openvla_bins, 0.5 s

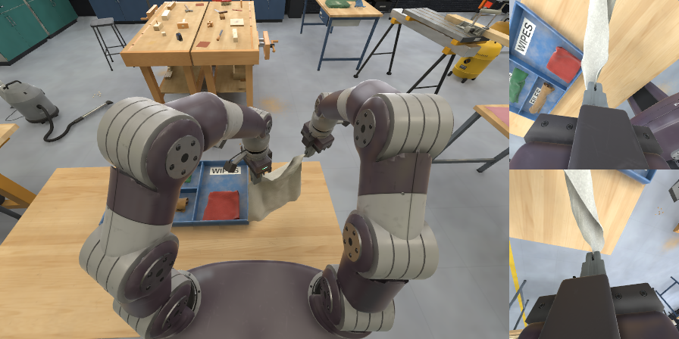R 198 -62 718, 1 46 89, -50 -77 40, 2. L 4 30 645, 1 62 79, 50 68 -54, 2. Base. Head 0 52. Camera 1689, 0 -61 -79

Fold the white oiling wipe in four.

129 127 130 128 128 128 0 129 127 129 128 128 128 0 121 133 128 128 128
